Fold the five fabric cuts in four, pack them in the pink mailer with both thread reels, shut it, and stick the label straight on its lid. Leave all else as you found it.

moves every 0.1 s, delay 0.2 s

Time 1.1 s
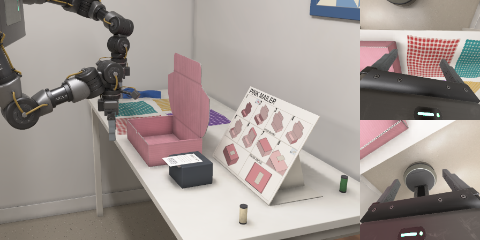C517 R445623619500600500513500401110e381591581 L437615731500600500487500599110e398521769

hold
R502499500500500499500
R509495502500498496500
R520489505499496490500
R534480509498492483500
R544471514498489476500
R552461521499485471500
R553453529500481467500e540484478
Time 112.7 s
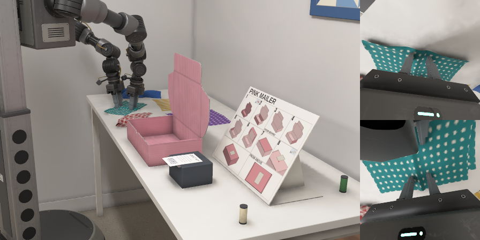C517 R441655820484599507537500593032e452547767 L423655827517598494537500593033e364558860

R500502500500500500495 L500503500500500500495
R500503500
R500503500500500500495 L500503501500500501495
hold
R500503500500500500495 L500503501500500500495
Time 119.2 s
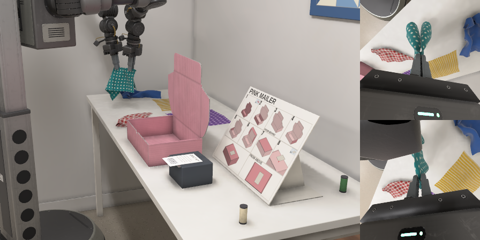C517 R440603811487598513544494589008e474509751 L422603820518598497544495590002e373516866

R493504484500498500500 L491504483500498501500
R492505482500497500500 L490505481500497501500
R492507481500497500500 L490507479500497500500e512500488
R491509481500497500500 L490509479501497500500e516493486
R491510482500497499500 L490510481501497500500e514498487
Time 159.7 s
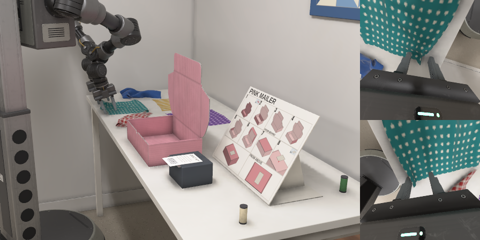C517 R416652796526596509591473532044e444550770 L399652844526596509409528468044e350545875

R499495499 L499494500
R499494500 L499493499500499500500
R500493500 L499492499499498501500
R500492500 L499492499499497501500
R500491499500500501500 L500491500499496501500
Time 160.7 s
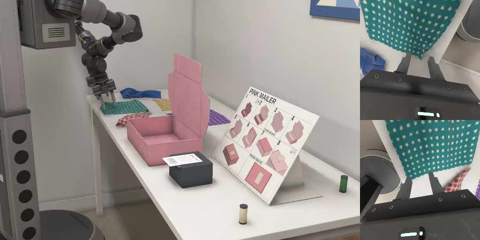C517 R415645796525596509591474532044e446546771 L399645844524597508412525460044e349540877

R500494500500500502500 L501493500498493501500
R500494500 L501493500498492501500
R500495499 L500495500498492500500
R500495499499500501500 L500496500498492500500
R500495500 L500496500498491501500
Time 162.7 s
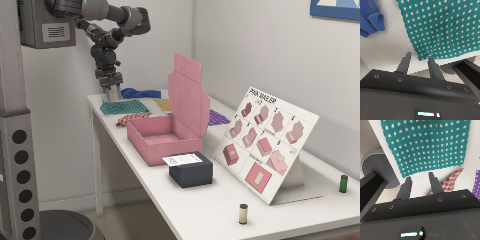C517 R423638798514599505593485532044e456538766 L406638846513599505488506401044e354539875

R506500502499500501500 L505500502497481501500
R506500502499500501500 L506500502497480501500
R506500502 L506500502497480501500
R506500502500500502500 L506500501498480500500
R506500502 L506500501498480500500
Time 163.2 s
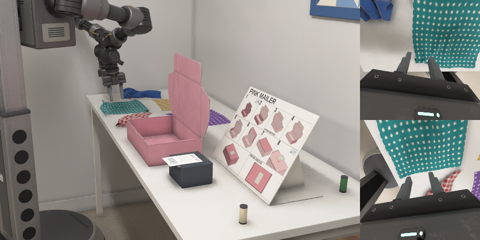C517 R425638799512599504594488533044e458538765 L408638847511599503519501402044e355541874

R506500502 L506500501498480501500
R506500502499500501500 L507500502498480501500
R506500502499500502500 L507500502498480501500
R506500502 L506501502498479501500
R506501502500500501500 L506501501498479501500
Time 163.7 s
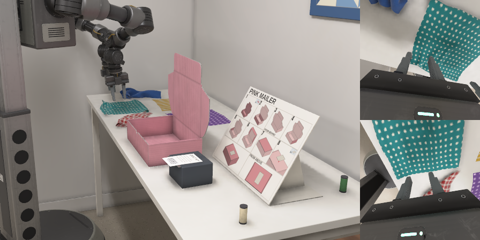C517 R428638800509600503594491533044e460537763 L412638848508600503554498416044e357543872

R506501502500500501500 L506500501498480500500
R505500502499500502500 L505500501498480500500
R505500502 L505500501498480501500
R505500503500500501500 L505501501498480501500
R505501502500500501500 L506501501499479501500
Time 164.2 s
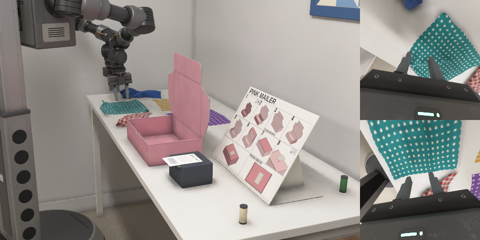C517 R431638801506600502594493533044e462537762 L415638849506600502580496440044e359546870

R505501502 L506501501499479501500
R505501502499500501500 L506501501499480501500
R505501502499500502500 L505501501499480501500
R505501502 L505501501499480501500
R505501502500500501500 L505501501499480501500e507501495
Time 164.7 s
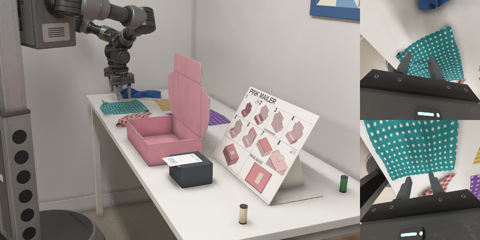C517 R433639802505600502594495533044e462537761 L417639849504600501595496469044e362548867

R505501502500500501500 L505501500499479501500e508496496
R505502502500500502500 L505501501499480501500e508494497
R504502501 L505501501499481501500e508497496
R504502501 L505502501499482501500
R503501502500500501500 L504501500499484501500
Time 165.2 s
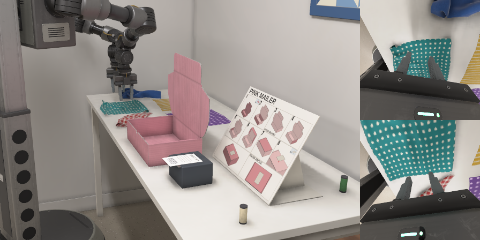C517 R436640804502600501594498533044e463538760 L420640850502600500600498504044e365547865

R503501502 L503501500500486501500
R502500501499500501500 L502501500500489501500
R502500500 L502501500500492501500
L501500500500495500500
L501500500500497500500
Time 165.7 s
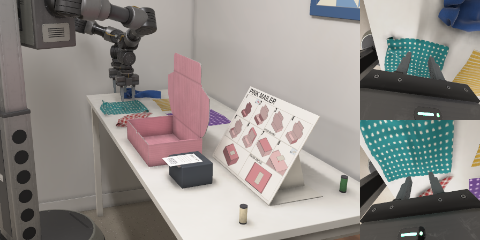C517 R437640804500600500594500533044e463538760 L422640850500600500595500530044e367549863

R500500500
hold
hold
R499505500 L500504500
R499511500 L499509500
R499517501 L498516500
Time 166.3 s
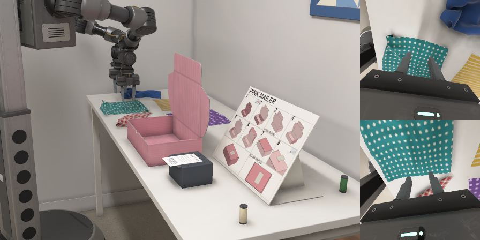C517 R438640804500600500594500533044e463538760 L422640850500600500595500532044e368549862

R499521501 L498521501
R498523501 L498524501
R498523500e490514504 L498523501
R498519501 L499519500
R499514500 L499513500
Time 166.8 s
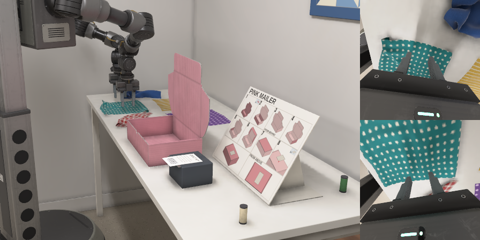C517 R437650805500600500594500533044e459545761 L421650850500600500595500532044e368554859

R500507500 L499507500
hold
hold
hold
R500500500 L500500500
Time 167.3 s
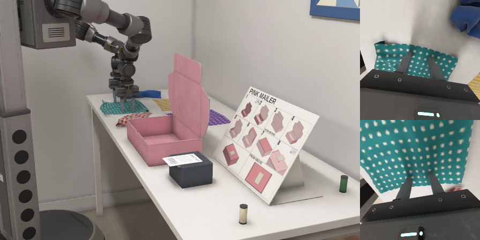C517 R437655805500600500594500533044e458548761 L421655850500600500595500532044e368556858

R500502500 L500502500
L500503500
R499503500 L500503500
R500503500 L500503500
hold
hold
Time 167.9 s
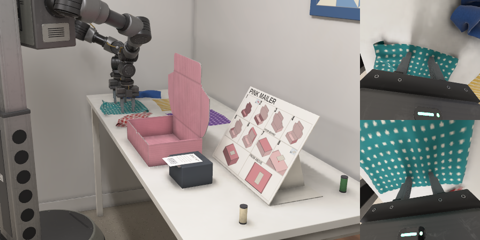C517 R437655805500600500594500533043e457548761 L421655851500600500595500532044e368557857

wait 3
R500502500500501500490 L500503500500499500490
R500502500500501500490 L500503500500499500490
R500502500500500500490 L500503500500500500490
R500503500500500500490 L500503500500500500490
R500503500500500500490 L500503500500500500490
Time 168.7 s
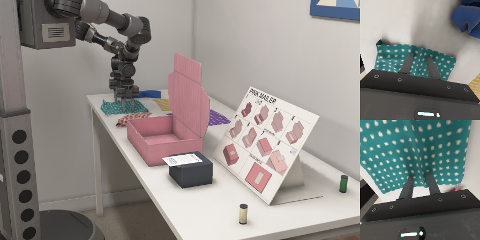C517 R437655805500600500595500532034e457548761 L421655850500600500594500533034e368557857

R500502500500500500490 L500503500500500500490
R500502500500500500490 L500503500500500500490
R500503500500500500490 L500503500500500500490
R500503500500500500490 L500503500500500500490
L500503500500500500493
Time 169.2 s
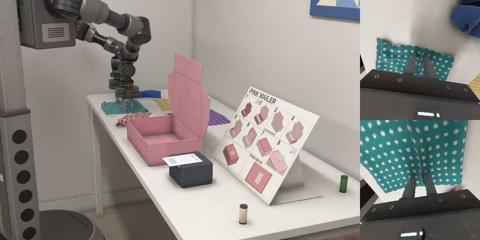C517 R436655805500600500595500532016e457548761 L421655850500600500594500533011e368557857

R500502500500500500493 L500503500500500500495
R500502500500500500493
R500503500500500500493
hold
R500502499500500500495
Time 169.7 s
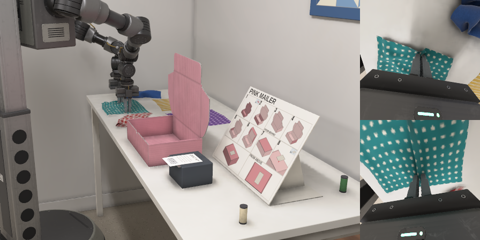C517 R437655805500600500595500532005e457548761 L421655850500600500594500533004e368557857

hold
hold
R501503500
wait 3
R500502500
hold
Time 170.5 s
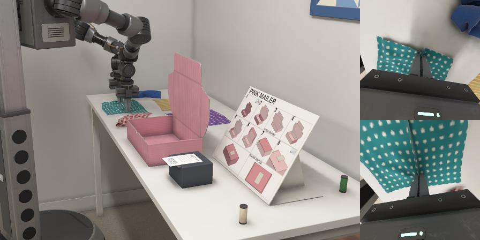C517 R436655805500600500595500532002e457548761 L421655850500600500594500533004e368557857

hold
R500503500
hold
hold
hold
R501502500
hold
hold
R500503500
hold
hold
hold
R500502500
hold
hold
R501503500
hold
hold
R500502500
hold
hold
R500503500
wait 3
R500502500
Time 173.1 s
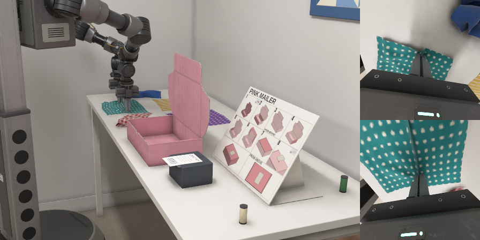C517 R436655805500600500595500532002e457548761 L421655850500600500594500533004e368557857

hold
hold
R501503500
hold
hold
R500502500
hold
hold
R500503500
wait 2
R501502500 L500502501
R501501500 L500501501
R500499500 L500499501
R500496500 L499497500499501500500
R500492500 L499494500
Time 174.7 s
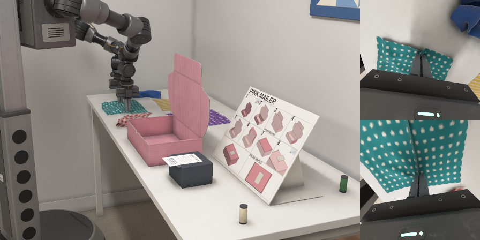C517 R436655805500600500595500532002e458548761 L421655850500600500595500533003e368557858

R500490500 L500491500500500500495
R500488499 L501488501
R500486499 L500486500
R501484500 L501484500500501500500
R500483500499501501500 L501483501
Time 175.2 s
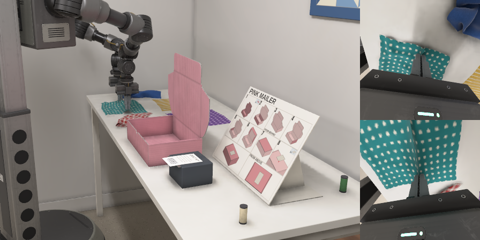C517 R437649805500600500595499532002e460545760 L421649851500600500595500532002e367554860

R499482500 L502482501
R500482500500501500500 L502482500499502500500
R500481500500502500500 L503481500e504485505
R501482500 L503481501500502501500e506481504
R500482500500502500500 L503482501500502501500e504481504
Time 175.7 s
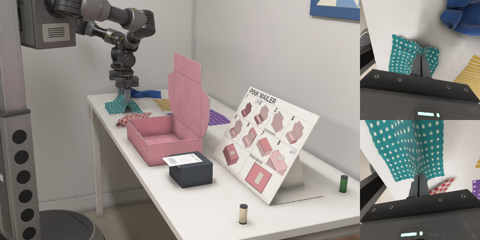C517 R436641805500600500595500530002e463539760 L422641851500600499595500530002e367549863

R500483500500502500500 L503482501500502500500
R500482499500503500500 L504482501500503500500e504484503
R500481499500504500500 L506482500500504500500e508481501
R501481497500506500500 L511481499500506500500e511480498
R504480495500507500500e508485495 L515480498500507500500
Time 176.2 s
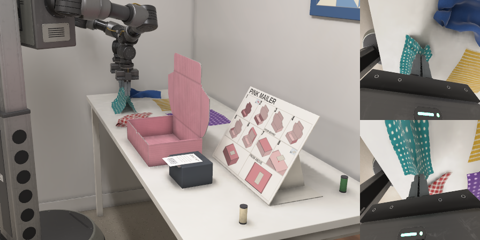C517 R437632805500600500597500526002e465534759 L424632851500600499597500526002e370540864

R504482493499508500500 L518481496500509500500
R504483493499509500500 L520483495500509500500e518480488
R504488493500510500500 L521488495500510500500e519483485
R505492493500510500500 L520492496500510500500e518488484
R504497494500510500500 L519497495500509500500
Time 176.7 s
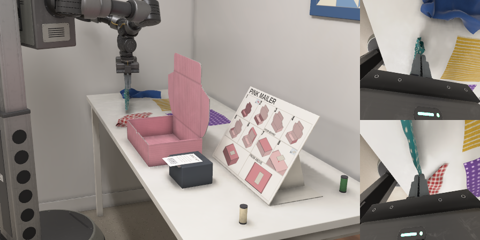C517 R438623802500600500599500512002e469528756 L433623850500600499599500511002e378531859

R503499495500509501500 L519498496500509500500
R503500495500509500500 L519499496500509500500
R504500495500509500500 L518500495501509499500
R504500495500509500500 L518500494501509499500
R504500495500508500500 L518500494500509499500
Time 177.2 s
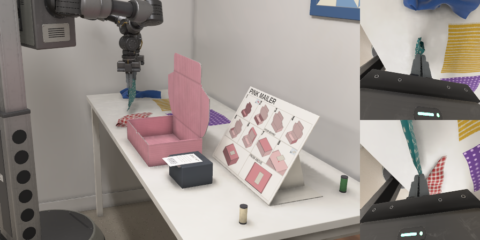C517 R441622799500600500600500494002e471528753 L443622847500600500600500494002e387529850

R504500496500508500500 L518500494500508500500
R503500497500508500500 L517501494500508500500
R503500497500508500500 L516501495500507500500
R503500497500507500500 L514500496500506500500
R503500498500506500500 L512500496501506500500
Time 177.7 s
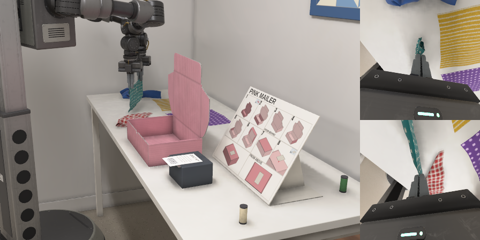C517 R443622797500600500598500480002e473529751 L452623844500600499598500480002e395531836

R502500498500505500500 L510499496501505500500
R502500498500504500500 L509499497500504500500
R501500499500503500500 L507499498500503500500
L505500498e501500493
R500500500500501500500 L502500499500502499500e500498502
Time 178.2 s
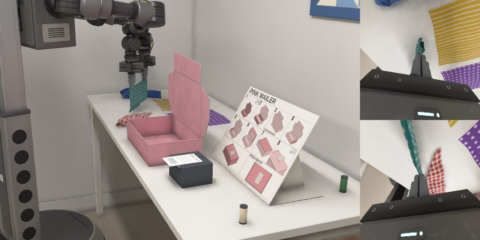C517 R444622796500600500596500474002e474530749 L456622843499600499596500474002e400534823

Le500499503
Le500500502
L500500500e500500500
Le500500500
Le500500500
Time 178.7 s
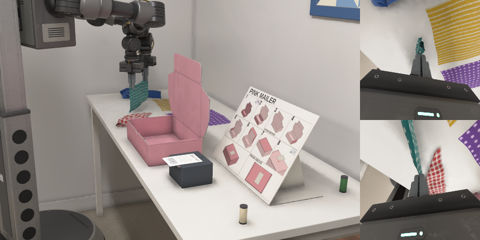C517 R444622796500600500596500473002e474530749 L456622843500600499596500472002e400533824

Le500500500
L500500500e500499501
hold
hold
hold
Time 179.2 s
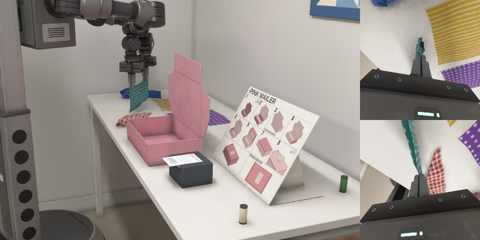C517 R444622796500600500596500473002e474530749 L457622843500600499596500472002e400533824

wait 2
R499501500 L499501500
R498502500 L498502500500499500500
R497504500499500499500 L497505500
R496506501 L495507501
R494509502499501498500 L493510501
R492511502 L493511502500500498500
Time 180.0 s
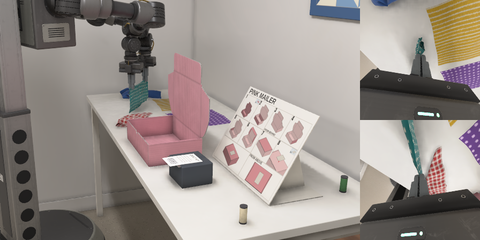C517 R443623796500600500596500473002e473531751 L456624843500600499596500473002e399534825

R490514503500501498500 L491513502
R489515503500500497500 L490514503499500497500
R488516503499500497500 L489515503499501497500
R487516503499500496500 L488516503499501496500
R488516503499500496500 L487516503499500496500
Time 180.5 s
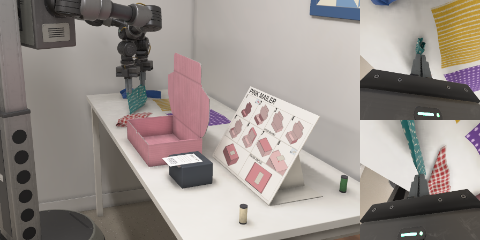C517 R438631798504600498596495472002e468536755 L451631844504600499596496473002e393535837

R488516503499500496500 L487516503498500496500
R487516503499500496500 L487515503498500495500
R487515504499500495500 L487515503498500495500
R487515504499500495500 L487515504499500496500
R486514504499500496500 L486514504499500496500
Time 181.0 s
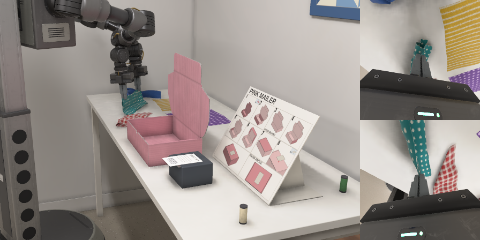C517 R432638799510599497595489472002e459542762 L445638845510599497596489473002e383540850

R485514504499500496500 L486514504499500496500
R485513504499500496500 L485513504499500496500
R485512504499500496500 L485512504498500496500
R484512504499500496500 L483512504498500495500
R483511505499500496500 L483512505499500496500
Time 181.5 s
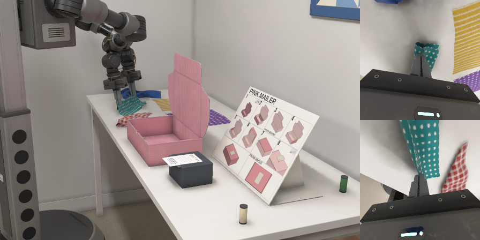C517 R425646801518598494594481473002e449548768 L438646848518598495595482473002e374544859

R483510505499500496500e474506513 L483511505499500496500
R485509504499500496500 L485509504499500496500
R487507503499500497500 L487508503499500497500
R489506502499500497500 L490505503499500498500
R492504502 L491504502499500498500
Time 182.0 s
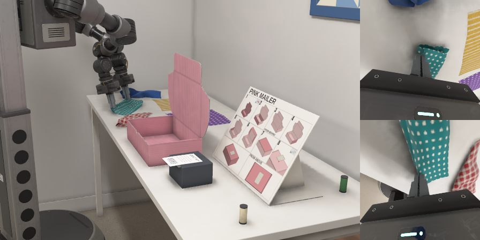C517 R417651804524597492593475473002e436552774 L430651850524597493593475474002e364548866

R495503502 L494503501
R497502501500500499500 L496502501
R498501500
hold
hold
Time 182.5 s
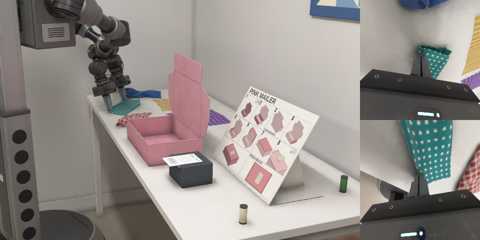C517 R414652805526596492592472474002e432553775 L427652851526596492593473474002e360549868

R500500500500500500540 L500500500500500500540
R500500500500500500540 L500500500500500500540
R500500500500500500540 L500500500500500500540
R500500500500500500540 L500500500500500500540
R500500500500500500528 L500500500500500500528
hold
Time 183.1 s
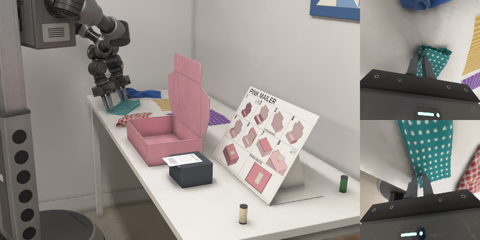C517 R414652805527596492592472474028e432553775 L427652851526596492593473474028e360549868

hold
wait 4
R500498500 L500498500
R499496500 L499496500501500500500
R499492500501499501500 L498492500
R498489500 L496490500
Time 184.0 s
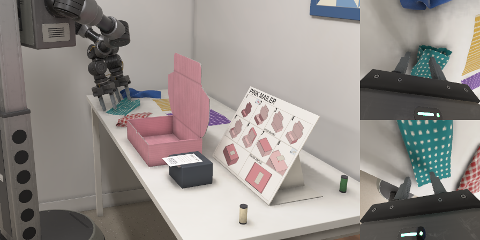C517 R414652805527596492592472474049e432553776 L427652851526596493593473474049e360549868

R498486501501498502500 L495486501501499501500
R497484501 L495484501501498502500
R500485500500497502500 L496484502500497502500e501486505
R502488500501496502500 L495488501500496502500
R506490500501494503500 L495490501500494503500
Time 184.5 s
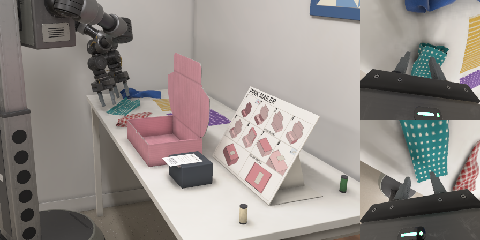C517 R413645805524597494594475476049e436549775 L425645851524597494594475476049e359544871

R508492499501492503500 L495492500500492504500
R512493499502489503500 L495493499499490504500
R514493499502487503500 L494493498499488504500
R517493500502485504500e526487488 L492493497498485504500
R519494501502483504500e528485486 L492494495498484504500
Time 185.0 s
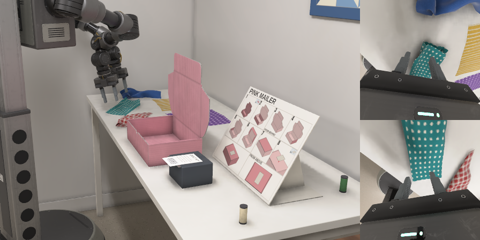C517 R418641805520598500598480491049e445545772 L422641851519598497598480490049e359541872

R520495501503482504500 L492496494497483503500
R520496502503482504500 L493496493497483503500
R520497504502482504500 L494497492496482503500
R520497505502481503500 L494497491496482503500
R520497506502481503500 L494498490497482502500
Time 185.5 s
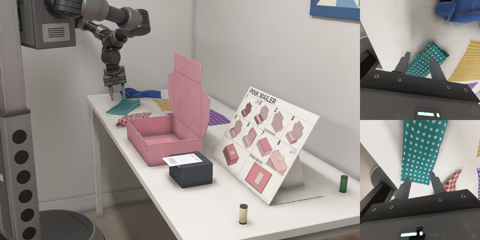C517 R428638806511599509596487523049e458539764 L418638848514599497596487524049e358542872

R517498506502481504500 L496498490497482502500
R516499507501482504500 L497499489497483502500
R514500507501483503500 L497500489497484501500
R513500508501484503500 L497501489497485501500
R512500508500485503500 L498501489497485501500
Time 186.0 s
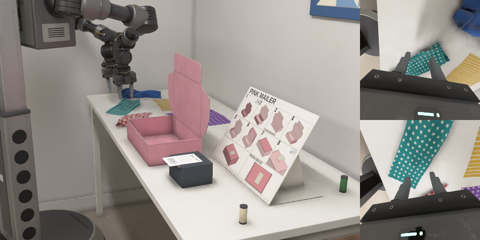C517 R436638809502599513586491550049e465536758 L416638843513599496587491549049e357545871

R510501508500485503500e501493501 L500501489497484501500
R509501508500484503500 L501502488497484500500
R509502509500484502500 L501502488497485500500
R508502509500484502500 L502502488498485500500
R506503508500485502500 L503503488498485500500e505505495
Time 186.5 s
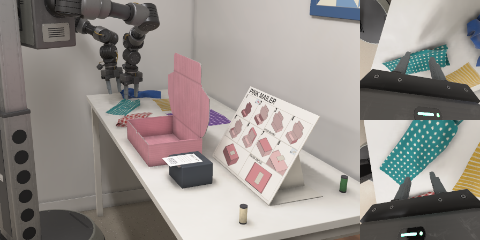C517 R441638813494599513570495571049e466533759 L416639838513599494570495571049e357548870

R506503509500485502500 L503504488498485500500
R505504508499485502500 L504504488498485500500
R504504508499486502500 L505504489498486500500
R502505507500488502500 L505505491498487500500
R502505506500489501500 L505505492498488500500
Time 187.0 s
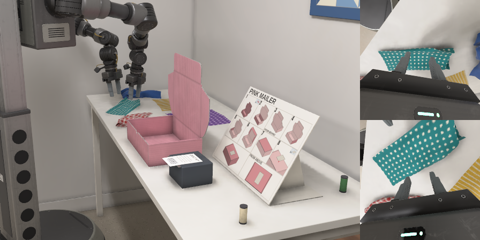C517 R444640817487599509549499587049e462533762 L418640832515599494550498587049e359552867

R502504504500490501500 L505504493499490499500
R501503504500491501500 L504503493499492499500
R500503503500494500500 L503503495499494500500
R500502503500495500500e495506503 L503502496499495500500
R500501502500497500500e497506502 L502501498500497500500
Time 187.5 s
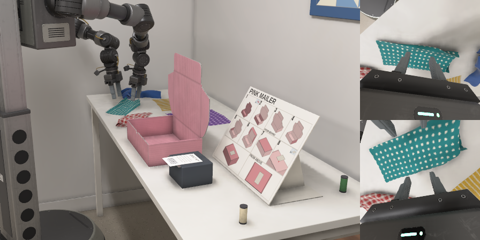C517 R445642820484598506534499594049e458535766 L420643828516599494534500594049e361555864

R500501501500498500500 L501501499500498500500
hold
hold
L500499499
hold
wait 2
